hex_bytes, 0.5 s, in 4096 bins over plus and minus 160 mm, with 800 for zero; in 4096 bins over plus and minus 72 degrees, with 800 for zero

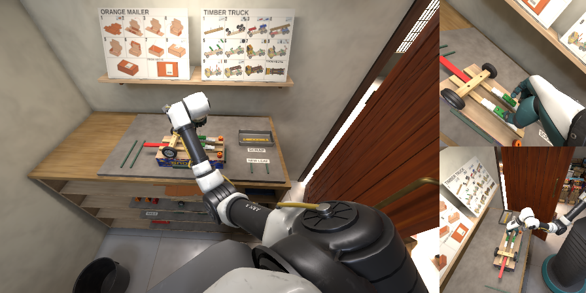R -114 470 547, -8 100 -1, -11 0 99, 22, tips 15 21 124, 15 72 126, 6 44 74, -10 40 66, -21 39 59. Base. Head -33 46. Camera 689, 0 72 69, 100 0 0

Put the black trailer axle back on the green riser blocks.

AEA9378298046ED36AC57800800800800800800800800800800800800800800800800800800800800
